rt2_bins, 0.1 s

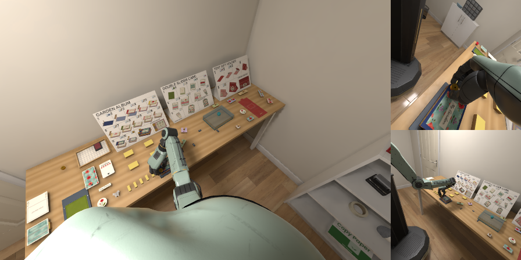R 287 420 59, -2 0 -100, -98 20 2, 17, tips 19 38 148, 30 74 150, 8 74 150, -13 48 76. Base. Head 33 52. Camera 93 42 928, 52 34 -79, 54 -84 0

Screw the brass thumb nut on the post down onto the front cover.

0 128 128 129 128 128 97 250 128 128 128 128 128 128 128 128 128 128 128 127 128 128 128 128 128
